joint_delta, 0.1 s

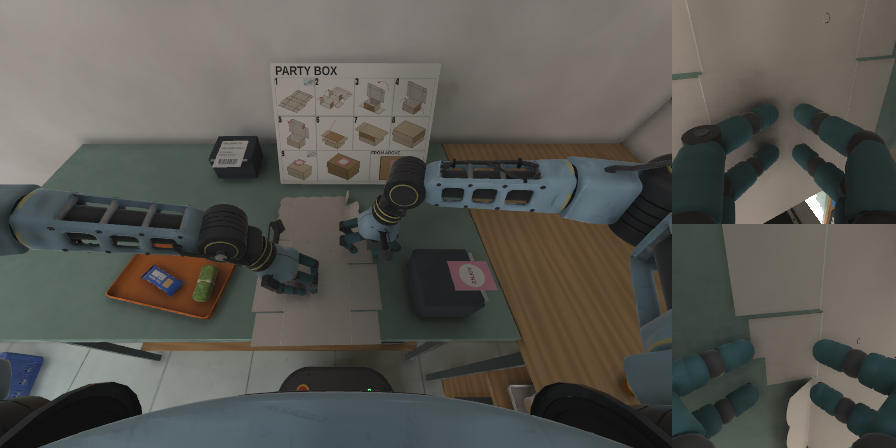R joints 90 39 -106 112 90 -62 -20, 413 -63 16, -1 25 -97, -1 97 25, 37, tips 19 -27 111, 19 26 111, -19 27 111, -19 -26 111. L joints 100 53 -122 134 -97 40 -12, 326 64 19, 0 -48 -88, 0 -88 48, 11, tips 19 15 131, 19 -12 130, -19 -12 130, -19 15 131. Torso joints 627. Base. Head 0 54. Camera 125 1 517, 58 0 -81, 0 -100 0

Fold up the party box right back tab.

R481491492486482515495499t500500500i500500500m500500500r500500500 L496497498497498496500507i500494503m500493503r500500500 B500500500 E500500
